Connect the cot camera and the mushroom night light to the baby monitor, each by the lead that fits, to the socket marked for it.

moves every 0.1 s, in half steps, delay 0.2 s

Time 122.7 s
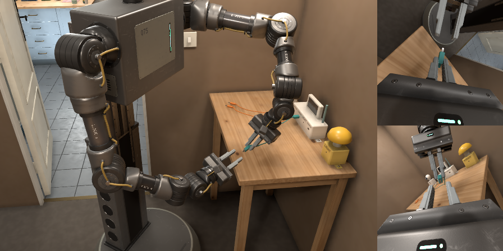C532 R545691497578483560561540432030e435670447 L556689505455589512438460568011e582586545

R532496522
R532494524502498498500
R525494518
R517496513
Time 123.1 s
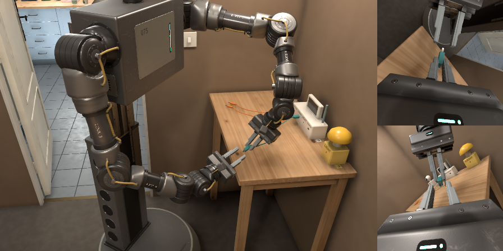C532 R550690500578482560561541432030e441669449 L556689505455589512438460568011e582586545

R511496507
hold
hold
R500500500500500500470
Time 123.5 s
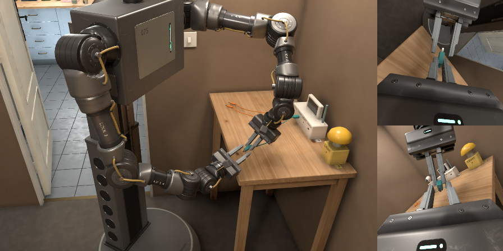C532 R554689503577481560562540433030e444669450 L556689505455589512438460568011e582586545

hold
hold
hold
hold
hold
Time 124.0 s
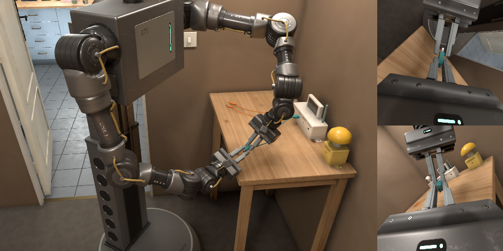C532 R554689503577481560562540433011e444669450 L556689505455589512438460568011e582586545

hold
hold
L500500500500500500519
hold
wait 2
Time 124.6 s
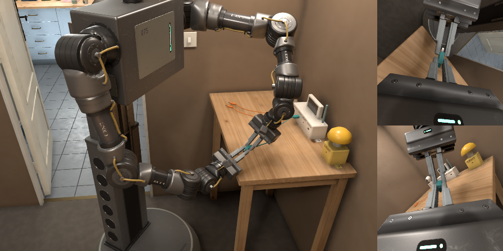C532 R554689503577481560562540433011e444669450 L556689505455589512438460568026e582586545

R498500500504500504500 L500502500500502498500
R498500500515498511500 L498504500504504496500
R500500502532492524500 L498504500506504494500
R500498500553488538500 L498504500508504493500
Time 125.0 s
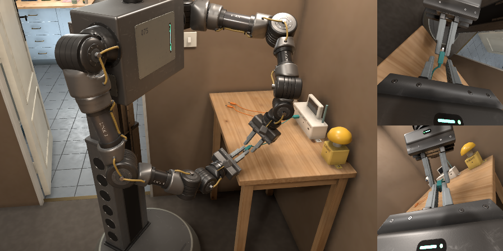C532 R553689503578481560561545435011e444669451 L556689505457589513438460568030e582586544

R500498500568484551500 L500502500506502494500
R500500500574482557500
R500500502576480557500
R500500500578480559500
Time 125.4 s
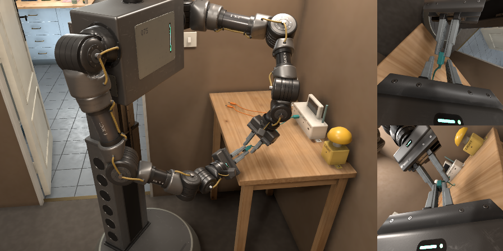C532 R554689503578481560544584469011e444669456 L556690505460590517438460567030e581586541

R500500500576482557500
R500500500574482557500
R500500500561486548500
R500498500544490533500
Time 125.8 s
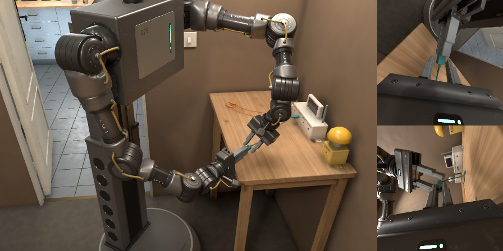C532 R554689503578481560506597523011e446669461 L556690505460590517438460568030e581586541

R498500500525494518500
R500500500511496507500
L500500500500500500470
R500500500500500500500
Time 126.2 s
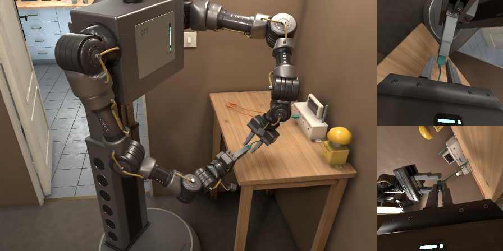C532 R553689503578481560489590543011e447668463 L556690505460590517438460568030e581586541

hold
hold
L500500500
R500498500
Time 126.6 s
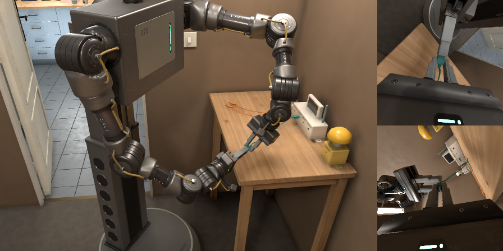C532 R554689503578481560488590543011e447668463 L556690505460590517438460568017e581586541

hold
hold
hold
R500498500500500500519
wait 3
R498502500
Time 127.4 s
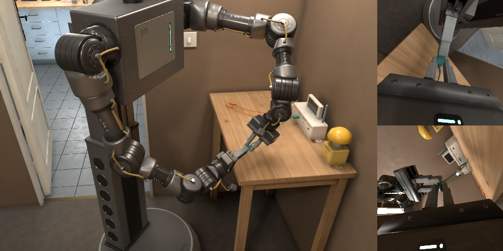C532 R554689503578481560488590543028e447668463 L556690505460590517438460568017e581586541

hold
hold
R491502493
R479504485 L500500502
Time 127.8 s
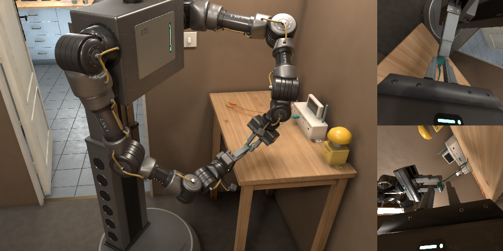C532 R553689503578481560488590543030e446668463 L556690505460590517438460568017e581586541

R460504473 L505502516504492496500
R446498466 L512504535507482489500
R434484468 L525506566511466481500
R432470477 L537508594514454475500
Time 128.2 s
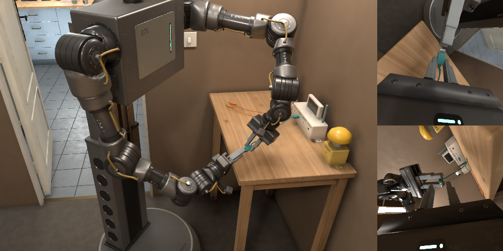C532 R547689498578482560488590543030e439670461 L557690508462591517433460563017e582586544

R447468490 L544508611514444471500
R466476494 L546510619514438469500
R484486497 L544510617512436469500
L544510617512436469500e493508629
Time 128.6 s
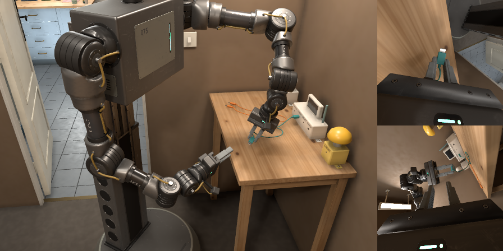C532 R536684495578482560488590542030e427670463 L565692529475596514409472529017e585585566

L546510617508436469500
L546510617506436470500
L546510619502434470500
L544508617500436472500
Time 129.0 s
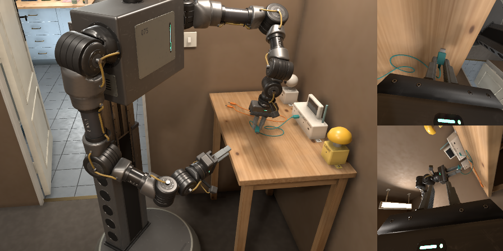C532 R535683494578482560488590543030e426670463 L574694553490599512402492484017e582586592

L546508617496434472500
L546508617496434472500e438506621
L546508617492436472500e432502613
L546508617490436473500
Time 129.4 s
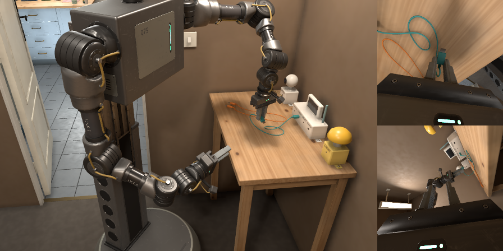C532 R535683494578481560488590543030e426670463 L583696577504600509420509441017e572587617

L546508617488436473500
L544508615486438473500
L544508611484444475500
L541508605485452479500
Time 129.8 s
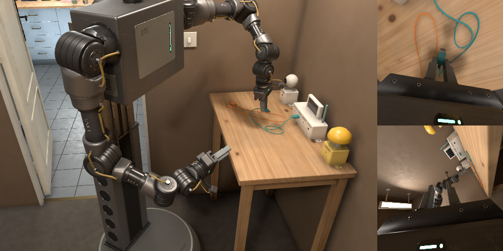C532 R535683494578481560488590543030e426670463 L592698601519598506455515412017e558586635

L539510598487462485500
L534512592489468487500
L532514588489472489500
L532514588489474489500
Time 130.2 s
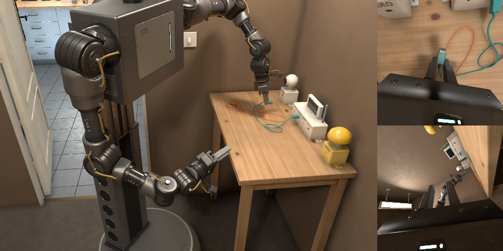C532 R535683494578482560488590543030e426670463 L600700622529596504485509402017e549585643

L532512586489474489500
L530510580491476491500
L522508561493482492500
L515506539494488494500
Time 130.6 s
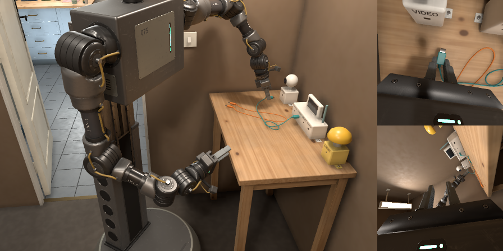C532 R535683494578482560488590543030e426670463 L606703639535594503504502400017e547586644

L507502518
L502500506
hold
hold
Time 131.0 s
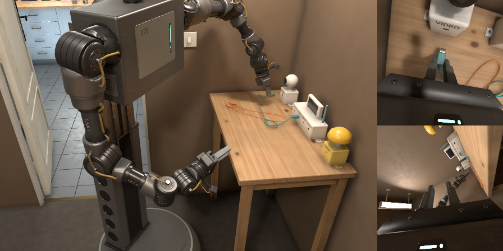C532 R535683494578481560488590543030e426670463 L609703645537593503509499400017e547587644

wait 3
L508500499
L520502503502498500500
L534504504
L542504505
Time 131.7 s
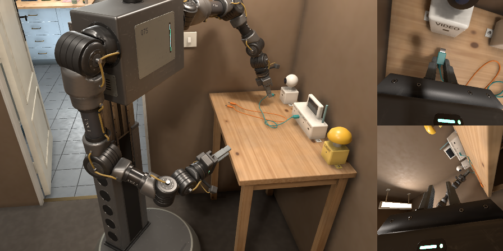C532 R535683494578481560488590543030e426670463 L610704645537593503509500400017e548587643

L538504503
L530500504
R498500500 L524498502
L520498503
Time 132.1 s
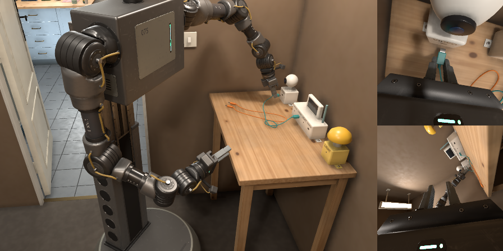C532 R535683494578482560488590543030e426670463 L618705646537593504510500400017e553591639

L514500501
L514500501
hold
hold
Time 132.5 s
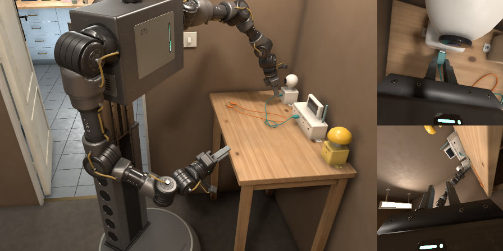C532 R535683494578481560488590543030e426670463 L620704646537593504510500400017e554592637

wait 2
L514502501
L518502501
L522500500
L524502500
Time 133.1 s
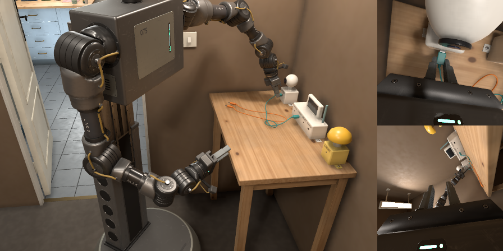C532 R534683494578481560489590543030e426670463 L620704646536593504510500400017e555592637

L524502500
hold
hold
L516500501
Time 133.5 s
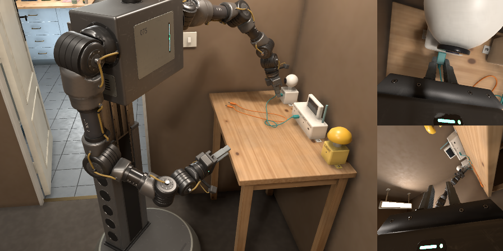C532 R534683494578481560489590543030e426670463 L621704647536593504510500400017e555593636

L512500501
L508500499
L502500500
L500500498
